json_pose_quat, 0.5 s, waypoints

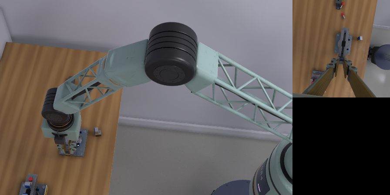R 893 -34 124, 0 0 -100, -100 0 0, 17. Base. Camera 635 586 1645, -1 -50 -87, -99 -9 6
{"arm": {"position": [0.893, -0.034, 0.124], "rotation": [0.001, 0.707, -0.707, 0.002], "gripper": 0.017}, "base": [0.000, 0.000, 0.000]}

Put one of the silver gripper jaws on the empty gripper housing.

{"arm": {"position": [0.893, -0.038, 0.118], "rotation": [0.001, 0.707, -0.707, -0.004], "gripper": 0.000}}
